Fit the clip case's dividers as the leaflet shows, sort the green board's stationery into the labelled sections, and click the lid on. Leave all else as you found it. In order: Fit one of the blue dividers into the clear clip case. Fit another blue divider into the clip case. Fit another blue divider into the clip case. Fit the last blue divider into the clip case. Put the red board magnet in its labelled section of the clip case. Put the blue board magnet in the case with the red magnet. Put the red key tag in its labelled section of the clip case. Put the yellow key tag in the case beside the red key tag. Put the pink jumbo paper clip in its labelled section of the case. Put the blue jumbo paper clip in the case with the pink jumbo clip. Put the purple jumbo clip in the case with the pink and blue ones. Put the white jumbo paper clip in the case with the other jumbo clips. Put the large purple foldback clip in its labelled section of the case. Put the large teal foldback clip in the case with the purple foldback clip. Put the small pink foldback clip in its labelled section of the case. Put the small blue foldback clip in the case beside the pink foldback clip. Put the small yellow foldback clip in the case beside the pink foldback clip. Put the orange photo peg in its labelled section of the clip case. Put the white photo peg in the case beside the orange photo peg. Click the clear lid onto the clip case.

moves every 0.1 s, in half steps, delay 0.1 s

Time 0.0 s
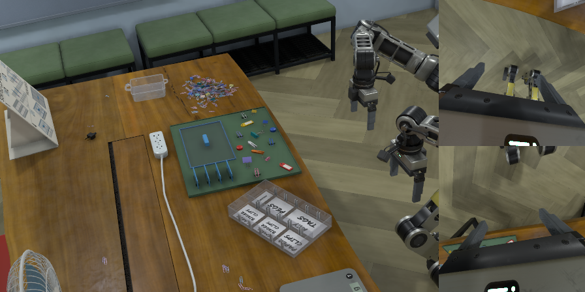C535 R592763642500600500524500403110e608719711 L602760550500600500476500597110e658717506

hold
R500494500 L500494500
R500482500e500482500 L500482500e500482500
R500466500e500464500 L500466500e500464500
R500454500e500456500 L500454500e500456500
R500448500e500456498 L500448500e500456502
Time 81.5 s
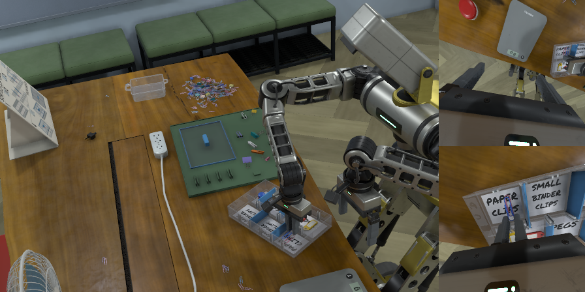C535 R525804560500600500432500573012e519724627 L558741495500600500463500593110e623705471

R500508500500500500507
hold
hold
hold
hold
R500484500
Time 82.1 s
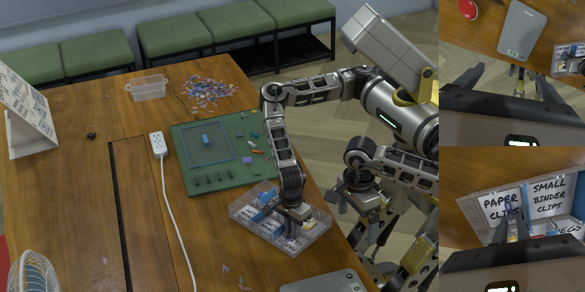C535 R525807560500600500432500573019e519726627 L558741496500600500463500593110e623705471

R500466500
R500452500
R497446506
R488460543500490500500
R480480582500480500503
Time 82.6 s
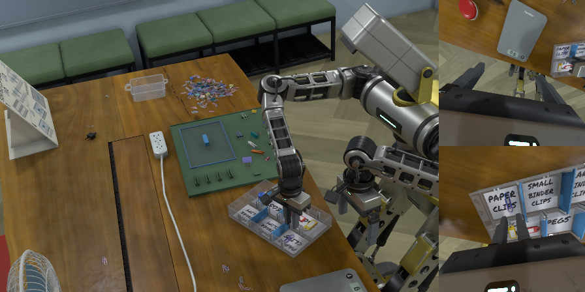C535 R524796562500600500431500572019e519721629 L558742495500600500463500593110e623705471

R474490599500476500500
R473492603500476500500
R473492603502476500500
R473494603502476498500e516492597
R471496603500476498500
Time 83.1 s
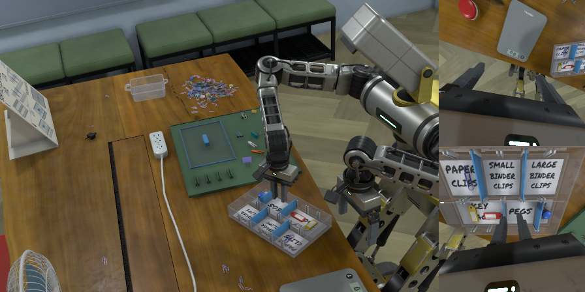C535 R517793589500600500416499555022e519718656 L558741496500600500463500593110e623705471

R473498603500478500503
R473498603502478500500
R473498603502476500500
R473498603502476500500
R473500603502476500500e553512578
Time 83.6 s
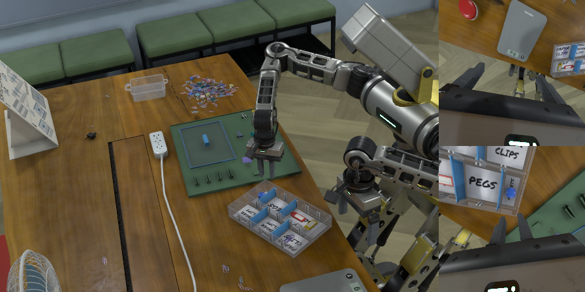C535 R510792618500600500406500535025e529719683 L558742495500600500463500593110e623705471

R471502603500476500500e557510571
R471502603500476500500
R473502603502476500500
R473502603502476500500
R473502603500476500500
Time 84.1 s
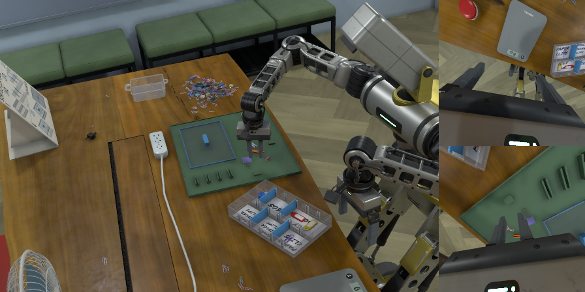C535 R502793647500600500401500513025e544724702 L558742495500600500463500593110e623705471

R473504603500474500500
R473504603502474500500
R471504603502476500500
R471506603502476500500
R473508601502476500500
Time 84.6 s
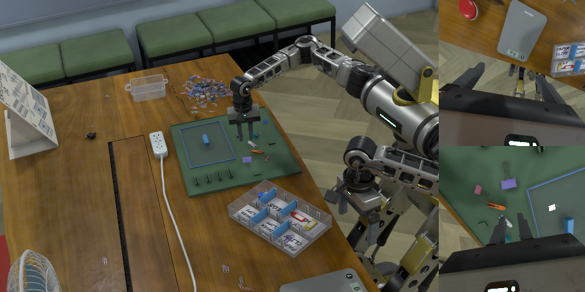C535 R494793676500600500401500489025e557728710 L558742495500600500463500593110e623705471

R473510601500476500500
R474512597500476500500
R478512580502480500500
R484508558502486500500
R492504529
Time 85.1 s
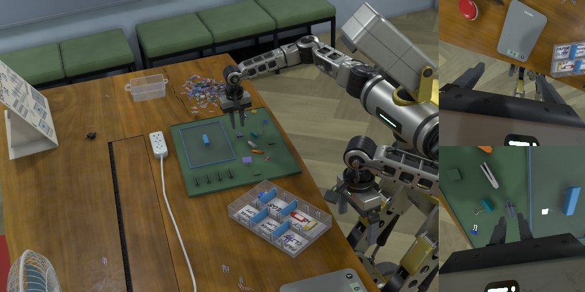C535 R488796701500600500405500469025e559729711 L558741496500600500463500593110e623705471

R497500508
hold
hold
R500524500500498502500
R500544500
R500542500
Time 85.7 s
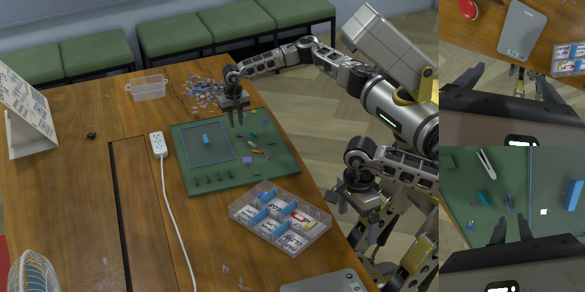C535 R487799704499600500406500467025e558729711 L558741495500600500463500593110e623705471

R500530498
R500516500
hold
hold
R500498500500500500475
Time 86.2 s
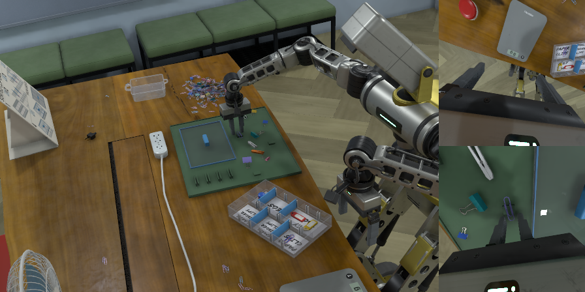C535 R487806704499600500406499467025e556730710 L558741496500600500463500593110e623705471

hold
R500500500
hold
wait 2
R500474500
R501452492
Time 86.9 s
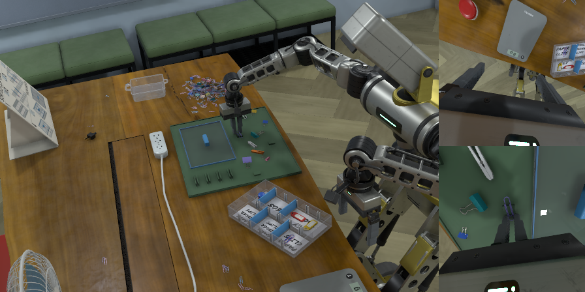C535 R487805704500600500406500467012e556730710 L558742496500600500463500593110e623705471

R510456459500496500500
R517472424500492500500
R520480404500492498500
R523482398500492498500
R523484396498492500500
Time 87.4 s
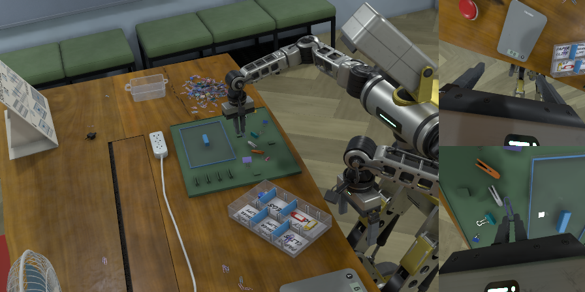C535 R491795686499600501407500462012e558729711 L558741495500600500463500593110e623705471

R523488396498492500500
R523490396498492500500
R523490396500490498500e461488474
R523492396500490498500e456484467
R523494394498492500500e451484463
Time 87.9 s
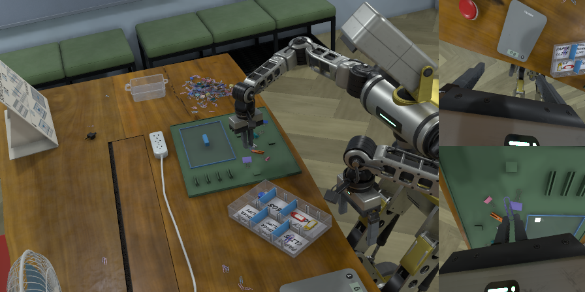C535 R497792657500600501411500454012e551727707 L558741496500600500463500593110e623704471

R523494396498492500500e449488458
R523494396500492500500e446488452
R523498396500492500500e444486441
R523498394498490500500e446486438
R523498396498490500500e448486428
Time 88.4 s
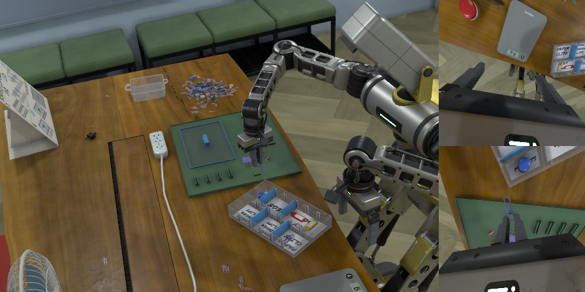C535 R504791628500600501415500448012e536723694 L558742495500600500463500593110e623705471

R523500396500492500500
R521500396500492500500
R523502396498492500500
R523504396498492500500
R523504396498490500500
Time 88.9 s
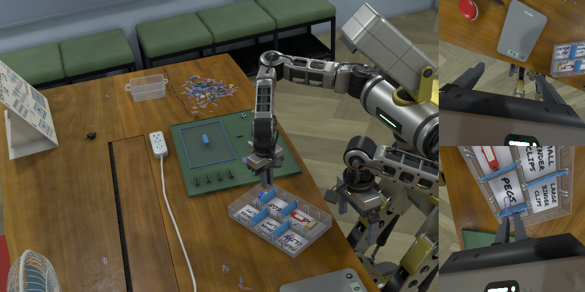C535 R510791599500600501419500441012e523721671 L558741496500600500463500593110e623705471

R523506396500490500500
R523508396500492502500e486504397
R523512396498492502500e495504396
R520514400498492500500
R518512420500492500500
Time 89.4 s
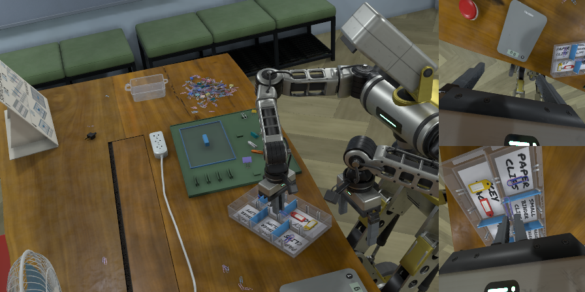C535 R517794570500600500425500434012e517722643 L558742495500600500463500593110e623705471

R512510443
R506506471498498502500
hold
hold
hold
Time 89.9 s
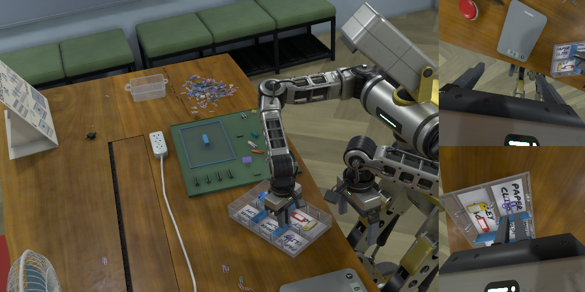C535 R519795560499600500427499432012e519724630 L558741496500600500463500593110e623705471

R496506499500500498500
R494514501
R496528501
R498538500
R500538500
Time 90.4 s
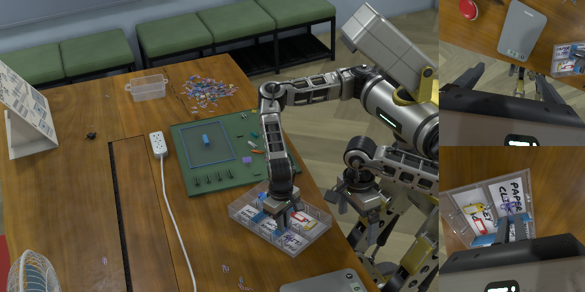C535 R518800560500600500427500432012e519726630 L558741496500600500463500593110e623705471

R500534500
R500526500
R500518500500500500510
R500508500500500500507
R500502500
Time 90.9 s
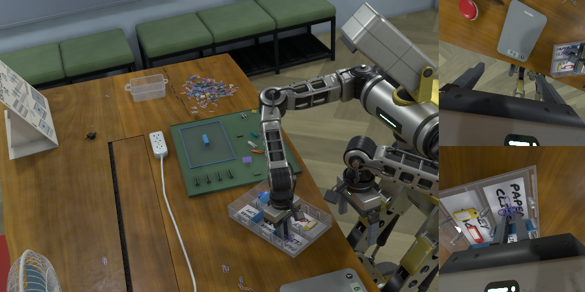C535 R518807560500600500427500432022e519731629 L558741495500600500463500593110e623705471

hold
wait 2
R500482500
R500464500
R500450500
R499446508
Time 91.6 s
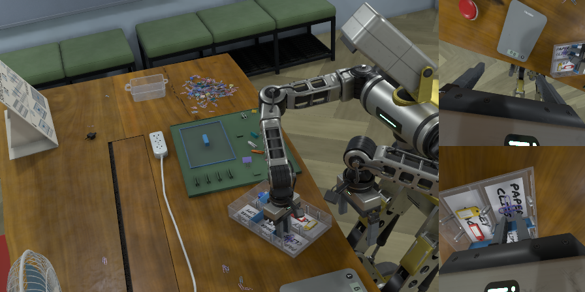C535 R518802560500600500427500432019e519728630 L558741495500600500463500593110e623705471

R491458545500504500500
R488478587500506498503
R484490609500506498500
R484494611500508500500e505484608
R484494609502508500500
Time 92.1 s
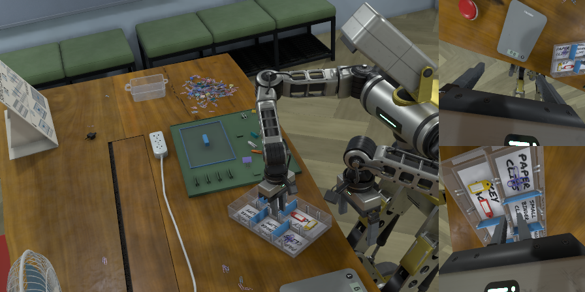C535 R516794576500600500424500435022e517723647 L558741496500600500463500593110e623705471

R486494609502506500500
R484498611502506498500
R484498611500508498503
R484498609500508500500
R484498609502508500500e550500588
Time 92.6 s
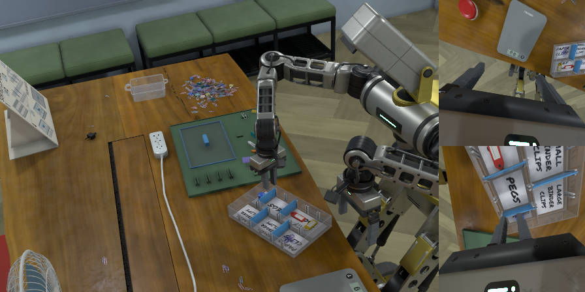C535 R511793606501600500420500440025e524722676 L558741495500600500463500593110e623705471

R484500609502506500500
R484500609500506500500
R484500611500508498500
R484500611502508500500
R484500609502508500500
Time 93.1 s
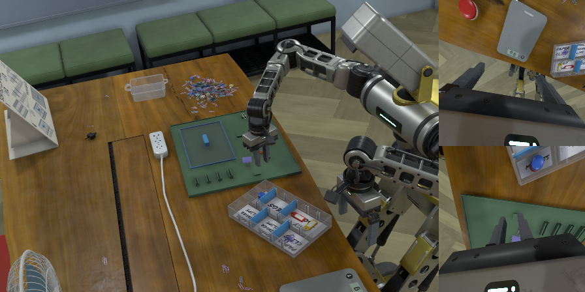C535 R507792637501600499416500446025e541725700 L558742496500600500463500593110e623705471

R484500609502506500500
R484502609502506500500
R484502609500508500500
R484504611500508500500
R484504611502508500500
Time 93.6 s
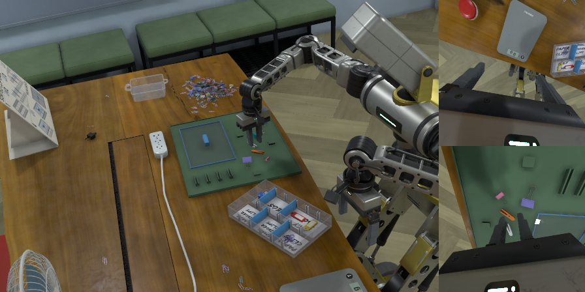C535 R503793668500600500412500452025e559729712 L558742495500600500463500593110e623705471

R482504609502508500500e533510511
R484504609500506500500e525510508
R484504609500506500500e518508505
R484506609502508500500e508504503
R484508609502508500500e498500500
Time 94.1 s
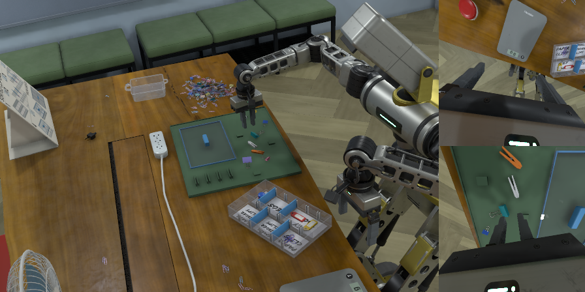C535 R498794698501600499409500458025e568731715 L558741496500600500463500593110e623705471

R484508609502506500500e488498496
R482508609502506500500
R483510605502508500500
R486510585502506500500
R489508561502504502500
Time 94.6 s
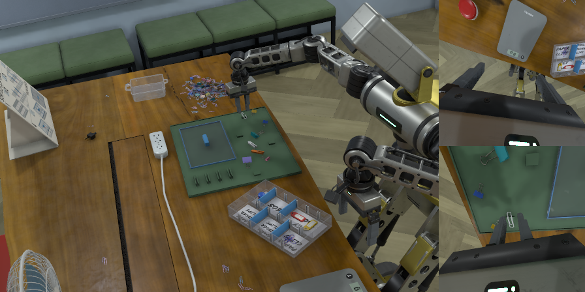C535 R494796731501600500406501465025e562730713 L558741496500600500463500593110e623705471

R493504533
hold
hold
hold
R500522500500502500500
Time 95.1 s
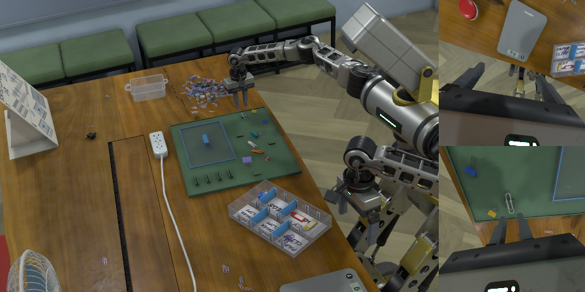C535 R493797737500600500406500466025e559730712 L558741495500600500463500593110e623705471

R500540500500504500500
R500540500
R500528500
R500514500
hold
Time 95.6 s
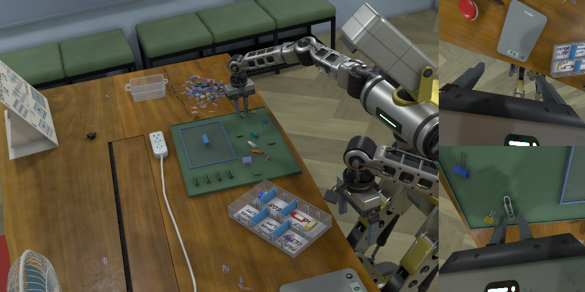C535 R493805737500600500405500468025e557730711 L558741496500600500463500593110e623705471

R500500500
R500500500500500500475
hold
hold
hold
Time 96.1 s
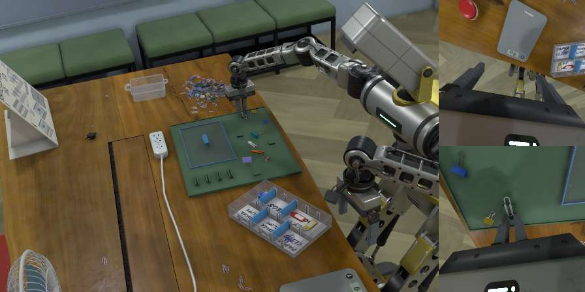C535 R493806737500600500405500468012e557730711 L558741496500600500463500593110e623705471

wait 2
R500474500
R501452492
R508458459500508500500
R513474423500516500500
R516482405500518500500
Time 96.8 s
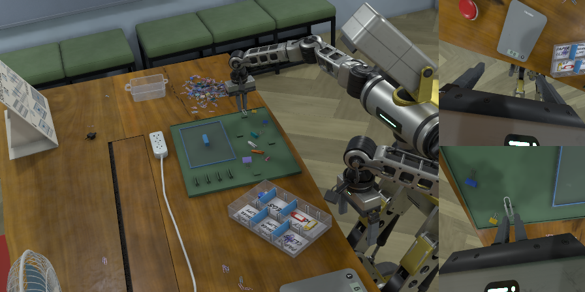C535 R494798731500600501404500472012e562730713 L558741496500600500463500593110e623705471

R518484400498518500500e531508508
R519486396498520498500e521510505
R519490396498520498500
R519492396498520500500
R521492396498520500500
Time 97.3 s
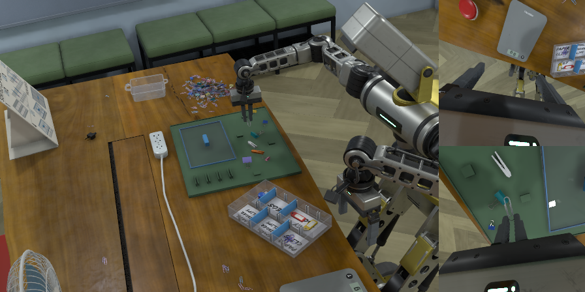C535 R499794703500600501401500490012e570732716 L558741495500600500463500593110e623705471

R519492396498518500500
R519494396498518498500
R519494396498520498500
R519494396498520500500
R519496396500520500500
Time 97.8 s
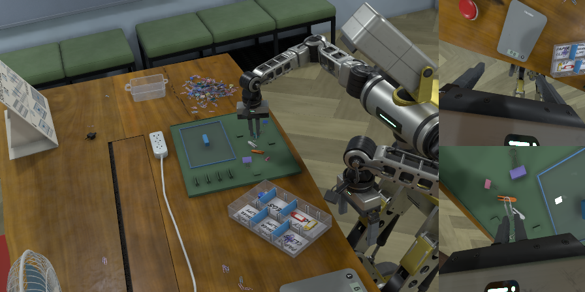C535 R504792674500600500400500508012e565730714 L558741496500600500463500593110e623705471

R519498398500520500500
R519498398498520500500
R519498398498520500500e437480461 Le500500500
R519498396500520500500
R517496395500520500500
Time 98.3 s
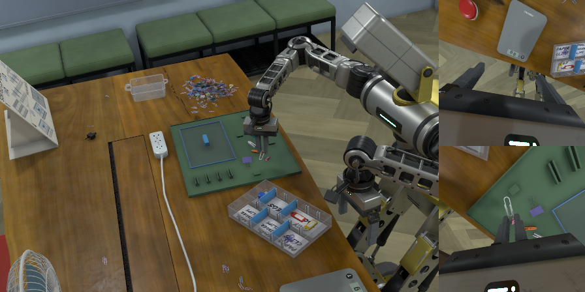C535 R509791645500600501404500527012e550727706 L558741496500600500463500593110e623705471

R519500398498518500500
R519500398498518500500
R521500398500520500500e437484420
R519500396500520500500e441484415
R517502395498520500500e449486408
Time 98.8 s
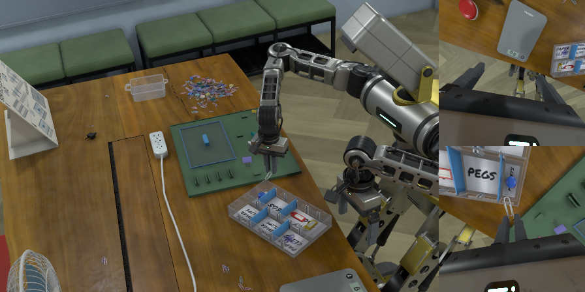C535 R515791613500600501411500546012e528721682 L558742495500600500463500593110e623705471

R519504398498520500500
R519504398498520500500
R519506398500520500500
R519506398500518500500
R519508398498518502500
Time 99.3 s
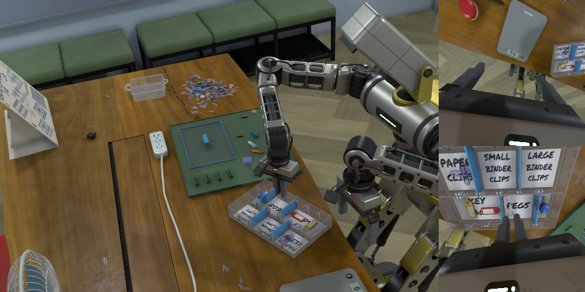C535 R520792587501600501420500560012e519721660 L558741496500600500463500593110e623705471

R519510398498520502500
R518512402500518500500
R513510421500514500500
R510508443498510500500
R504504470498506502500
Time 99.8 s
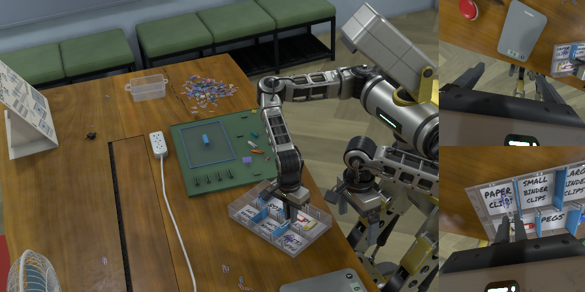C535 R525795562501600501431500572012e518724633 L558742495500600500463500593110e623705471

hold
R500500500500500500500
hold
R500504500
R500520502
R500536502
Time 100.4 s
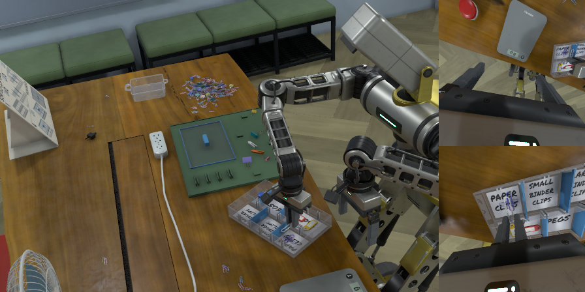C535 R525795560500600500432500573012e519725630 L558741495500600500463500593110e623705471

R500542500e501514496
R500540500
R500530500
R500518500500500500510
R500508500498500500507
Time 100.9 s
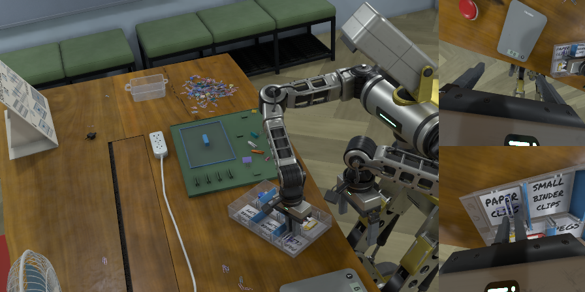C535 R525805560500600500432500573012e519729628 L558742495500600500463500593110e623705471

hold
R500500500500500500500
hold
hold
hold
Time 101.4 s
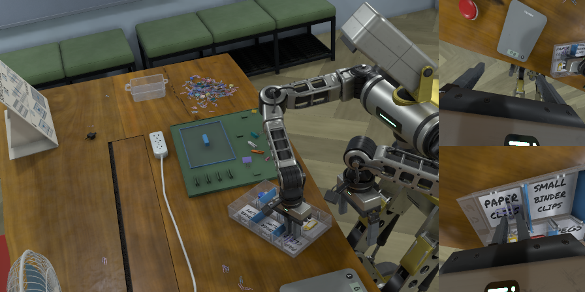C535 R525806560500600500432500573019e519730629 L558742495500600500463500593110e623705471

R500484500
R500466500
R500452500
R497448508500498500506
R486460544500488500500
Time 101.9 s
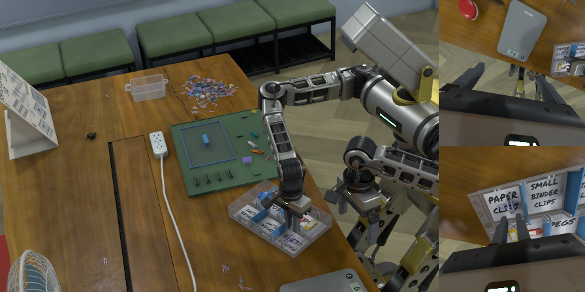C535 R525798560500600500432500573019e519726629 L558741495500600500463500593110e623705471

R474478583500480500509
R467488600500476500500
R467492602500474500506
R469494605502472500500
R469496605502474500506
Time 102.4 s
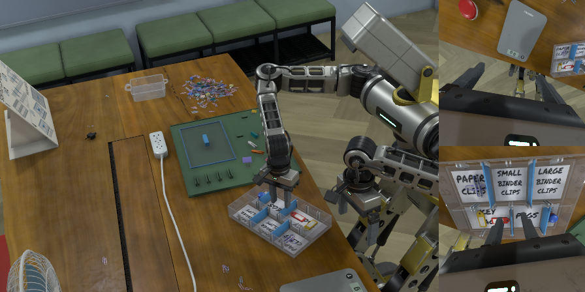C535 R518793584500600499418500558038e518722652 L558742495500600500463500593110e623705471

R467498604500474498500e526496599
R467500604500474498500e533496594
R469502603502474500500
R469502603502474500500
R467504604500474500500
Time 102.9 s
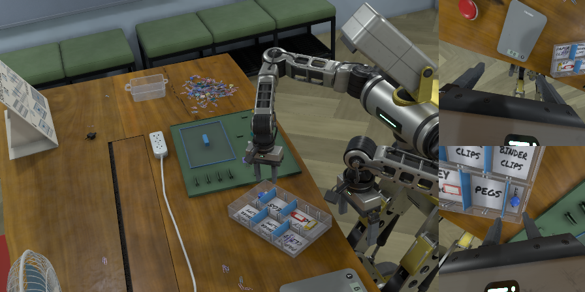C535 R509793613500600500406500535044e526722679 L558742496500600500463500593110e623705471

R467506604500474500500
R467508604502472500500
R467510602502472500500
R469512603500474500500
R470514599500476500500
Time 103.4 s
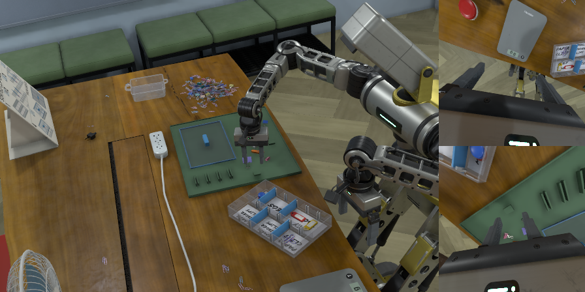C535 R500795642500600500401501510044e540726698 L558741495500600500463500593110e623705471

R474514581502478500500
R482512558502484500500
R490506531500492500500
R497502510
hold
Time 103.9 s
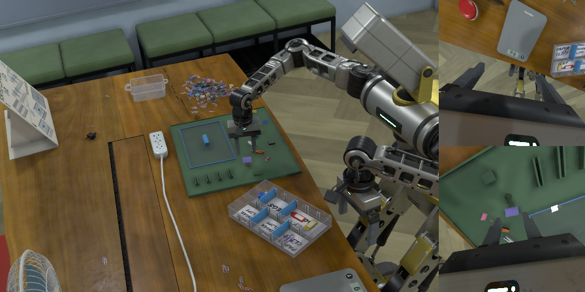C535 R495798658501600499400501496044e548728705 L558741496500600500463500593110e623705471

hold
hold
R500516498502498502500
R500534498e495500495
R500540498e491500495
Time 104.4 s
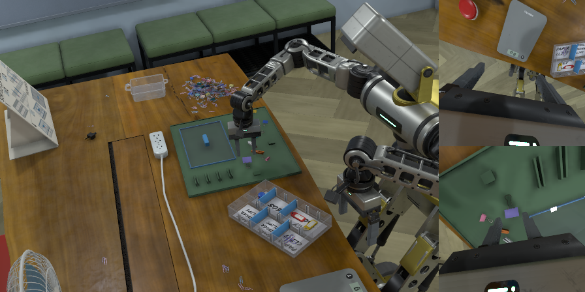C535 R495800658500600500400500495044e547728705 L558741496500600500463500593110e623705471

R500536500e491502495
R500522502
hold
R500500500500498500500
R500498498500498500460
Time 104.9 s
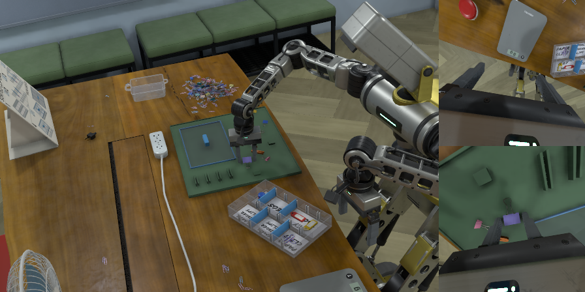C535 R495806658500600500400500495044e546728703 L558742495500600500463500593110e623704471

R500498498500500500460
R500500500500500500468
hold
hold
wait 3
R500474500
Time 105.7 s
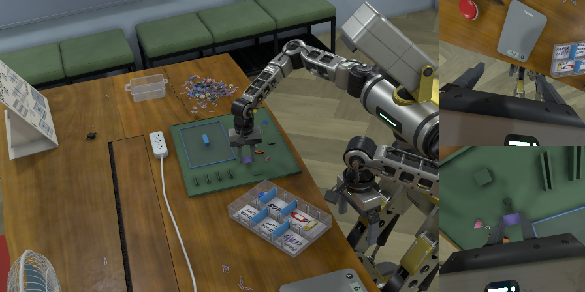C535 R495806658500600500400500494031e546728703 L558741495500600500463500593110e623704471

R499450492500498500500
R496446459500488500500
R493454424500476500500
R490464402500470500500e445480448
R489474395500468500500e440476437
